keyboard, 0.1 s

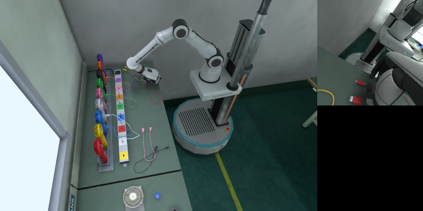R -59 1115 1174, 3 100 7, 99 -4 12, 6, tips 25 47 154, 25 87 157, 9 61 105, -14 57 94, -31 55 85. Base. Camera 1137, -1 77 64, 100 1 0

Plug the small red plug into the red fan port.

> a1 f2 w3 j1
